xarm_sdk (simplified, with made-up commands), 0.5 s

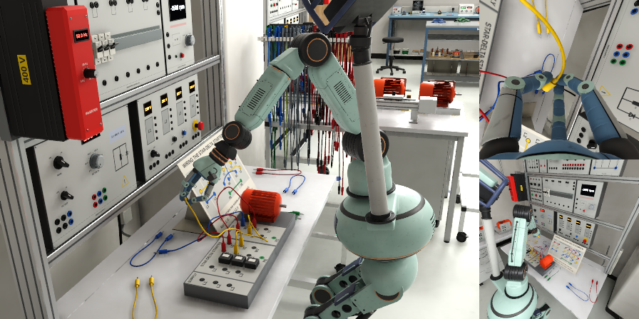R 463 371 237, 57 41 -71, 82 -16 56, 5, tips 0 -21 146, 5 0 147, -5 2 148. Base. Camera -184 1589 881, 33 -87 -36, -94 -34 -3
arm.set_servo_cartesian([462.7, 371.4, 236.8, 142.0, -25.3, 97.5])
arm.set_gripper_position(28)
arm.move_thumb(0.0, -20.6, 145.8)
arm.move_index(5.3, -0.4, 146.6)
arm.move_middle(-4.6, 2.1, 147.7)
base.move(0.0, 0.0, 0.0)

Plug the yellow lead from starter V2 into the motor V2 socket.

arm.set_servo_cartesian([423.5, 332.9, 275.8, 140.8, -44.1, 58.0])
arm.set_gripper_position(105)
arm.move_thumb(0.0, -4.2, 138.0)
arm.move_index(-19.5, -10.8, 128.4)
arm.move_middle(20.4, -11.8, 127.9)
